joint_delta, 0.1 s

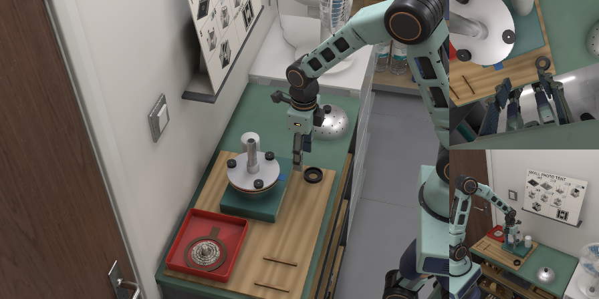R joints 7 19 -17 122 9 40 -19, 397 -148 1014, 1 0 -100, -19 -98 0, 65. Torso joints 436. Base. Camera 257 1007 2188, 21 -68 -70, -97 -22 -8

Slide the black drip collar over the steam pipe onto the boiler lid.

R557546510515520445417504
